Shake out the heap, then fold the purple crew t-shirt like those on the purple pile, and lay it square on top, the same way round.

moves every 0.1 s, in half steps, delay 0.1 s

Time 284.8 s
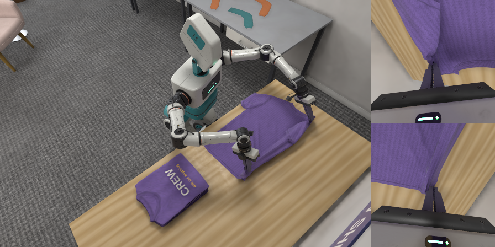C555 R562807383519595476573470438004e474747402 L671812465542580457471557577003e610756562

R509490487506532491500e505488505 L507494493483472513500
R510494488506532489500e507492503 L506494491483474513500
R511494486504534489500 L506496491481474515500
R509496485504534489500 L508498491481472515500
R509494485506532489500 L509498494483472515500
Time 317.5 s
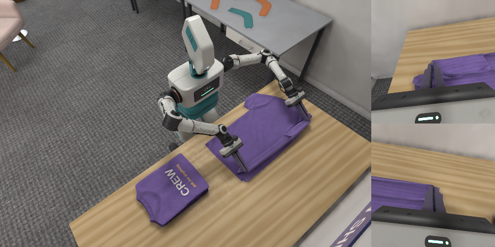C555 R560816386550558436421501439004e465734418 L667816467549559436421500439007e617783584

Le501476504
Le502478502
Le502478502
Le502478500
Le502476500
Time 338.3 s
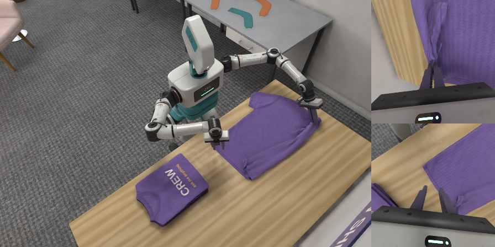C555 R524808419512599508599489495040e441745412 L680824465534583455450556566006e622764561

hold
L500496500500500500524
L500494500
L500494500
L502494500
L502494500
L500494500
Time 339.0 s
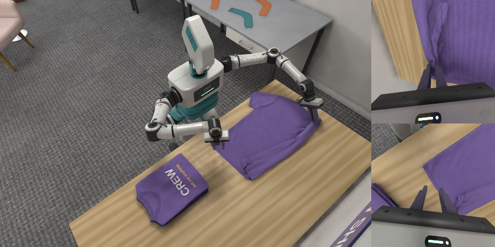C555 R524808419512599508599489495040e441745412 L680823465534583456450556566023e622764561

hold
L498496500
L495490505
L491478513
L488462518
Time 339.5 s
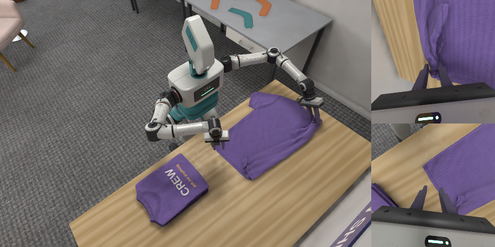C555 R524808419512599508599489495040e441745412 L680821465534583455450556566030e622764562

L486448518
L487442516
L487444514504500501505
L482460519513500509500
L472480527521500516509
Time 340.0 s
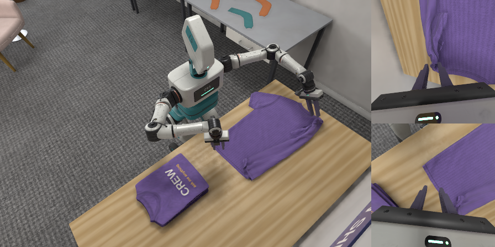C555 R524808419512599508599489495040e441745412 L676808470534583456450556566030e621760567

L461490533526500521500
L452492538528500522512
L445496541527500519500
L447498541523500517500
L457500535518500514500
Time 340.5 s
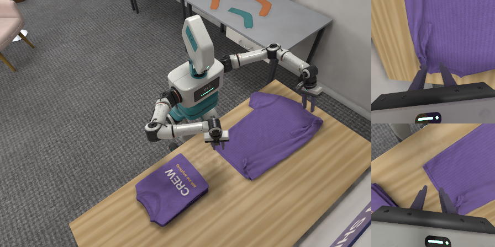C555 R524808419512599508599489495040e441745412 L665804479518595476442530576042e621755561

L467500524512500510500
L481500513507500505500
L495500503504500503503
Le499494496
hold
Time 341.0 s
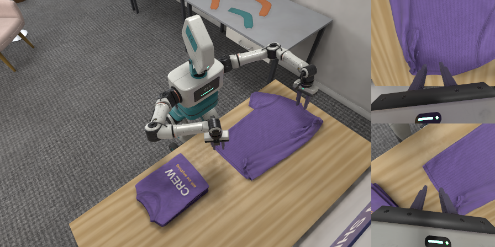C555 R524808419512599508599489495040e441745412 L658804485510599486440517578042e620753561

hold
hold
hold
hold
R499502504500500502500 L484500511
R498502510 L465500524502500500500
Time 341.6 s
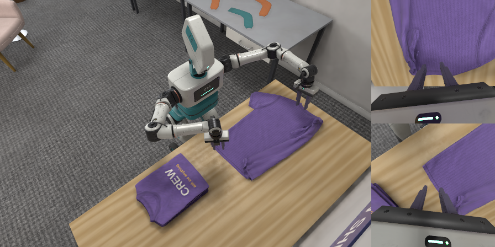C555 R524808419511599508599489495040e441745412 L657804485510599487440517578045e620753562

R495502515497502504500 L444500536504500503500
R495504517497504504500 L431500544505502505497
R494508519497504504500 L425500551507500505500
R494510519497504504500 L423500552507500507500
R496510522499502504500 L424502555507500507500e491508545
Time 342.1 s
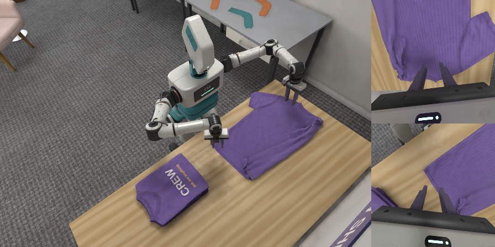C555 R523809423509599506599492492040e442744412 L641804496508599490440513579042e620755572

R496512524499502506500 L426502555507500507500e489506545
R496514524497504506500 L426504557507500505500
R496514522497504504500 L426506557507500505500
R496514522497502504500 L428514556507500505500
R496518522497502504500e511490504 L433524554505500505500
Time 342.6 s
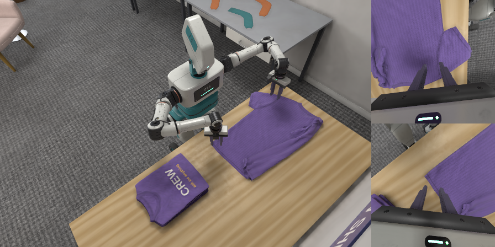C555 R521813429505600504599496490040e445743412 L621805511504600496440506580042e617759585

R496522522497502504500 L437534555503500505500
R496522522497502504500 L439542554503500505500
R498524522497502504500 L442548550
R498524522499502504500 L446550549504500503500
R497520518499502504500 L458542541504500503500
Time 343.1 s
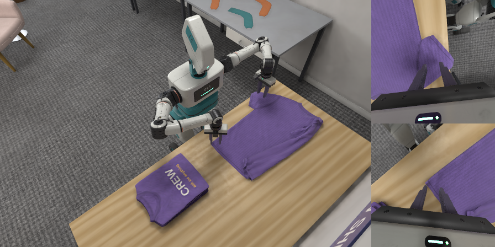C555 R521819435501600501599499488040e448742413 L604816525502600498440503580042e612767597

R498514512 L470530527
R501508506 L485516513502500502500
L495504505
R500500500
hold
R500502500 L500502500
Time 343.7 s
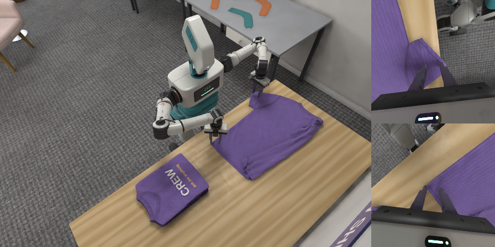C555 R520822438500600500599500487040e451742412 L599821530501600500440501580042e608771603

R500512498498502500500 L506512503
R501524496 L509524506502500502500
R501528496 L511530506
R498528498 L511528506
R500516498 L507516503
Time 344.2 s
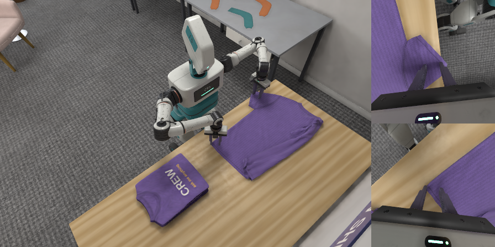C555 R520827437500600500599500486040e451745411 L601827532499600500440499580042e606773605

hold
R500500500500500500497
hold
hold
hold
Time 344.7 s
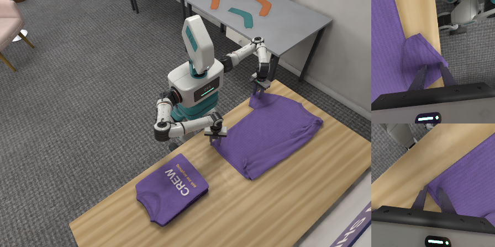C555 R520828437500600500599500486037e452745411 L601828532500600500440500580042e606773605

hold
R500502500 L500502500
R500504500 L500504500
R500506500500500500503 L500504500
R500506500 L500504500
R500506500 L500506500
R500506500500500500497 L500506500
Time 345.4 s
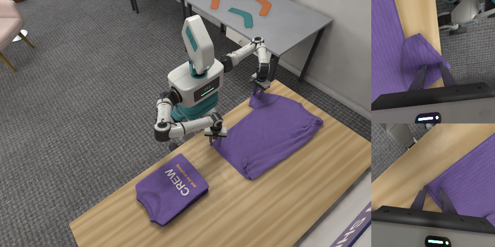C555 R520829437500600500599500486039e452746411 L601829532500600500440500580042e606773605

L500506500
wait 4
L500504500
R500506500500500500495 L500504500500500500492
R502506498 L503504496
R504506499500500500491 L503506494500500500491
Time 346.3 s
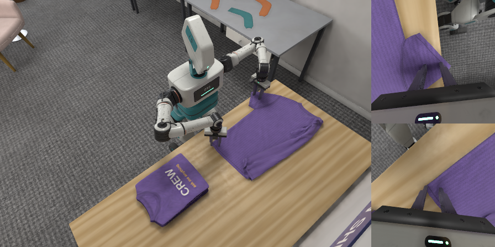C555 R520829437500600499599500486037e452746411 L601829531500600500440500580042e606773605

R506504499 L505506495
R508504500 L505504495500500502491
R508506500 L505506493
R506506499500500500491 L505506493500500500491
R507506497 L505504493
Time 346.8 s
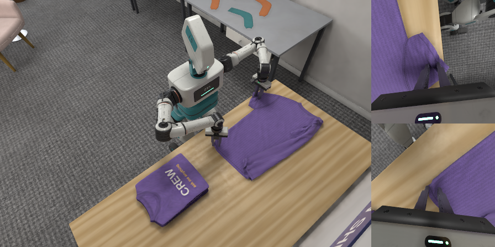C555 R522829437500600499599500486019e453746411 L602829530500600500440500580015e607772604

R507506497500500500491 L503504494500500500493
R506506499 L503506494
R504506501500500500496 L503504496500500500497
R504504499 L503504496
R502504500502500500497
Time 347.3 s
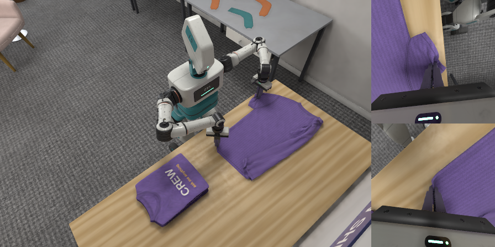C555 R523829436500600499599500486004e454746411 L603829529500600500440500580003e608772603

L502506498
R500506500 L502506498500500500497
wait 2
R500502498502502502500 L503494496
R502498498504506503500 L505482493
R503492496504510503500 L511468486502500500500
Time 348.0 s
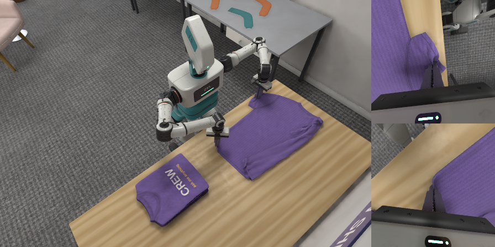C555 R523829436500600500599501485003e454746411 L603828529500600500440500580003e608771602

R503484496505510505500 L514456482
R505482495505512505500 L514452480504500501500
R505484493505512505500 L516454479
R507484493505512505500 L519456475502500502500
R507484493505514505500 L519460473502500502500
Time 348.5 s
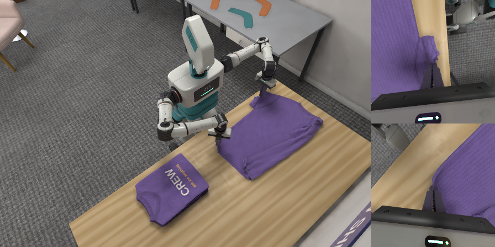C555 R524825435496600505597505476003e456745412 L607817524499600502440498580003e613767596

R508486491505514505500 L522462472
R506488489505514505500 L524464468502500500500
R506488491505514507500 L524468468
R508488491505512507500 L525470466502500500500
R508490489505512507500 L527472464502500502500e509474461
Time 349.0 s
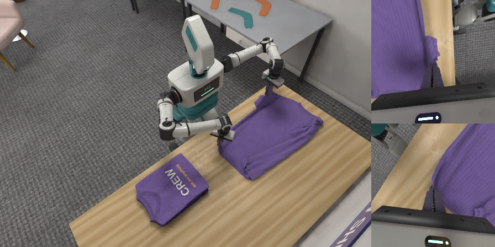C555 R526821433492599510593511464003e459745412 L613807516497600504440495580003e617761586

R508492489505514505500 L528476462502500502500e508472457
R508492489505514507500 L530480461502500500500
R510492488503514507500 L530484459502500500500
R510494488503514507500 L530486459502500500500
R510496488505514507500 L530490459502500500500
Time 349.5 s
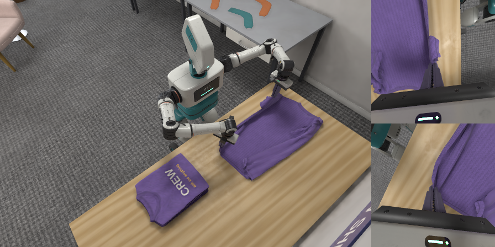C555 R529818430487598516586519453003e464745413 L621800505495600506440492579003e620754571

R509498487505514507500 L532494459502500500500
R510500488503514507500 L533500457502500500500
R510500488502514509500 L533504457502500500500
R509500487504514509500 L533508457502500500500
R509502487504514509500 L530510459
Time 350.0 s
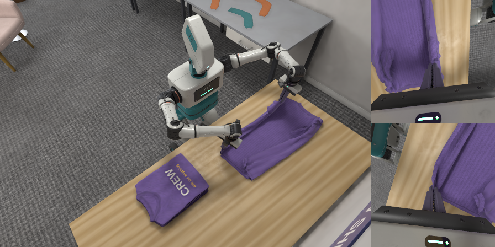C555 R532818426483596522577527443003e469747414 L630799493493599509440489579003e620752557

R508504489502514509500 L530514461502500500500e494492454
R510506490502514509500 L530518461
R510506490502514509500 L528524461502500500500
R508508489503512507500 L527528464502500500500
R508510489502512509500 L527532466502500502500
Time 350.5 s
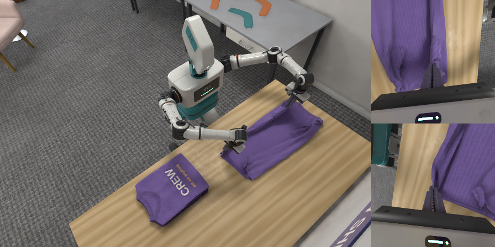C555 R534819423478593528567535435003e475749415 L638804482492599511440486579003e619752543

R508510491502514509500 L524534468
R508512491502514509500 L522538470502500500500
R506512491502512509500 L521540474
R505514493502512509500 L519542475502500500500
R505514495502512511500 L517544477
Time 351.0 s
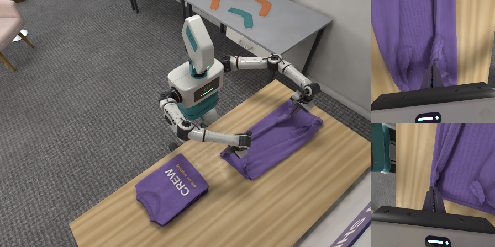C555 R536822421475591533557541429003e480753416 L644813475491599513440484578003e617755534

R505514495502512509500 L514546480502500500500
R503514496503510507500 L511538486
R501510496501506504500 L508528491
R500506498499504504500 L505514495500500500500
hold
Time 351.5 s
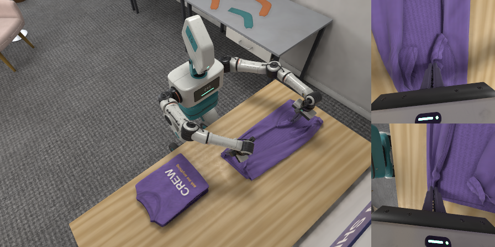C555 R537825420472588538547547425003e486757417 L647824470490599514440483578003e614761525

R500500500500500500500
hold
hold
hold
R502500498 L500498498
R503498496 L503496494
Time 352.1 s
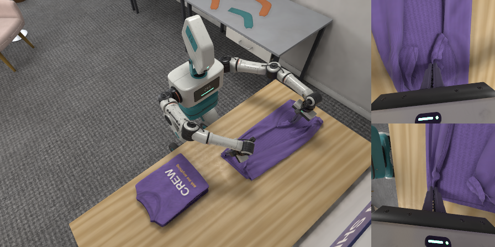C555 R537825420472588537546547425003e486757418 L647824470490599514440483578003e614761524

R503496496502500500500 L508496489
R503496494 L510496488498500500500
R505498493502500502500 L511498486498500498500
R505498493502500502500 L511500486498500498500
R505500495502500502500 L511504486498500498500
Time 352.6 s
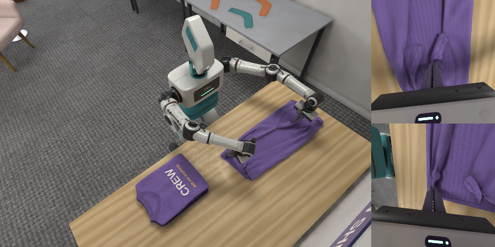C555 R538825418471588539546548425003e488758418 L649823467490599513440484578003e612761519

R503502494 L511506486
R503502494502500502500 L508508489498500498500
R503502494 L503506493
R502502498
L500500498
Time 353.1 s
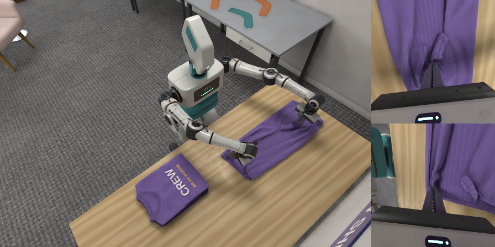C555 R539825417470586540545550426003e491760420 L652825464492599512440486579003e608763513

hold
hold
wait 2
R500500500500500500527 L500500500500500500527
L500500500498502500500
R500498498 L502500498
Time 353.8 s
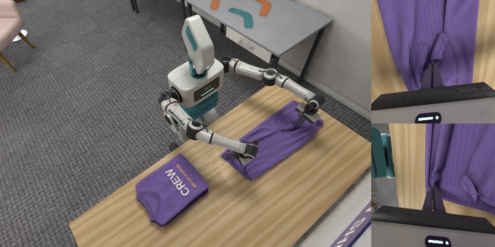C555 R539825417470587540546550426003e492760420 L652825464492599511440486579003e608763512

R503496496498502498500 L504500499496500499500
R505496495496502497500 L503500494494500497500
R505494493496500497500 L505498493493500495500
R508494491495498495500 L508498489491500492500
R510492488491500492500 L511496486489500492500
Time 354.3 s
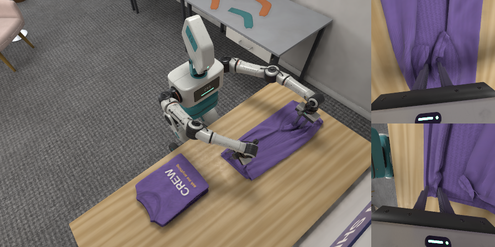C555 R541824415472588538546547425030e491759420 L653825463495600507440492580030e611762518

R511488484489500492500 L511492484486500489500
R512486482489500492500 L511488484484500489500
R511484484493500495500e501480506 L510484488487500491500
R510480488495500495500 L510478490491500494500
R510472490491500494500 L512468492493500495500
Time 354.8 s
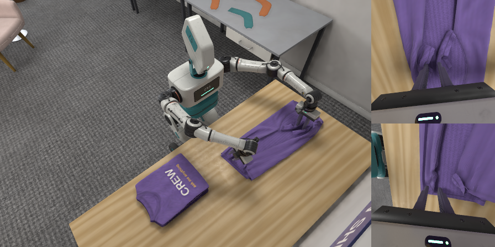C555 R544820411478593530549538421030e490754420 L656822459504600495440506580030e615760527

R507464493489498492504 L513458498493500495504
R507458495490498490500 L512454502493500497500
R507456497489498492506 L513454507494500497506
R508458500489496492500 L512458510496500497500
R508458501490496490500 L513458515496500497500
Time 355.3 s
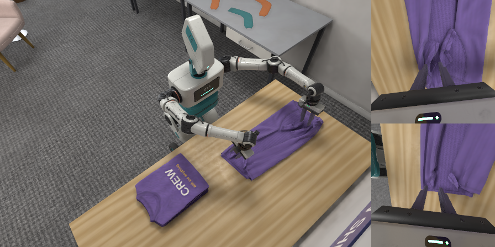C555 R546810410484597521553526419036e486746421 L659810459508599489440514579036e616756530

R508460501490496490500 L513458517496500497500
R508462501491498492500 L511460518
R506470503493498495500 L507470518498500498500
R504478501494498497503 L506480513498500498503
R502488500 L502490509
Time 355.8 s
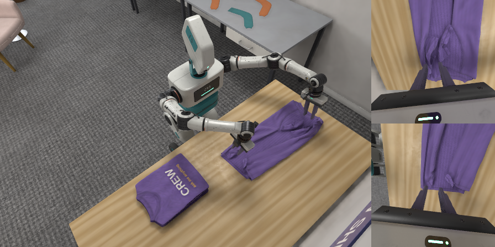C555 R548800410491599512557514419036e481738422 L662800464511598486441517579036e617751536

hold
L500500500
R500502500500500498500
hold
R500500500500500500500
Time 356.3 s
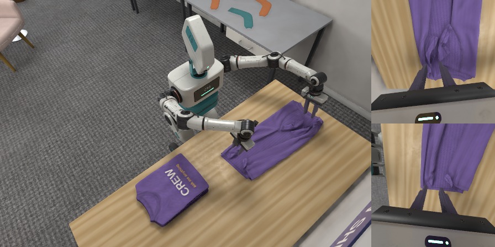C555 R548799410492599512557514419039e481738422 L662800465511598486441517579039e617751536

hold
hold
hold
B499500497
B498500490
B496500479
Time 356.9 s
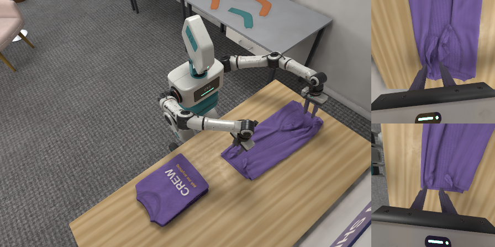C555 R548799410492599512557514419039e481738422 L662800464510599486441517579039e617751536

R498500500 L498498498 B493500467
R496500499 B491500456
L498498498 B489501447
B487501439
B486501432
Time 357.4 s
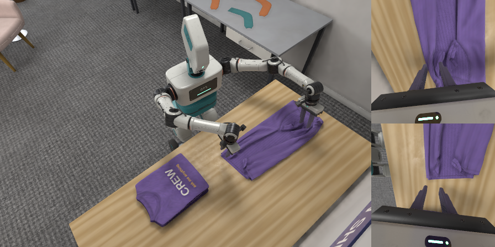C555 R525799407494599513543514411039e457738430 L647799441508599485454517587039e612751516

R498500500 L498500500 B485501427
B484501424
B484501422
B484501422
B485501424
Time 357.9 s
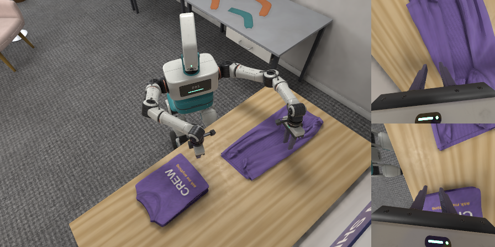C555 R484799409498599514517514402039e425738451 L610800408504599483481517597039e598751489

B485501427
B486501432
B487501439
B489501448
L502500500 B491500457
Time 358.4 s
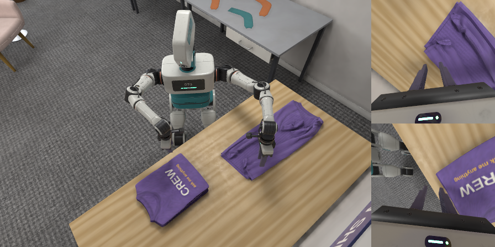C555 R452799420501599514493514401039e407738471 L574800389500599483504517598039e584751473

B494500467
R502500498 L502500500 B496500478
B498500489
L504500501 B501500494
L502500500 B504500488
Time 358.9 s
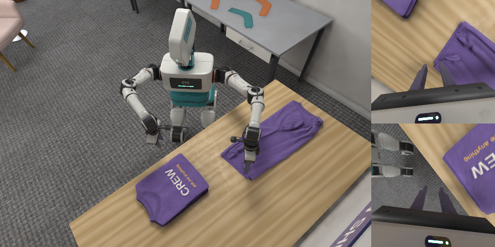C555 R438799427503599514482514403039e399738483 L556800383498599483515517597039e576751465

B508500476
L496500499 B512500463
R498500500 L496500497 B515499453
R498500500 L496500497 B518499444
L496500499500500500500 B520499436
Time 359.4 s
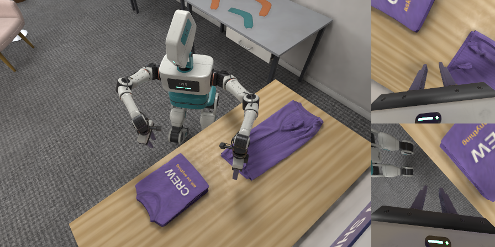C555 R424799428504599513472514405039e392738487 L538800371496598483525517595039e565751452

B522499430
B524498426
R498500502 B525498423
B525498423
B525498424
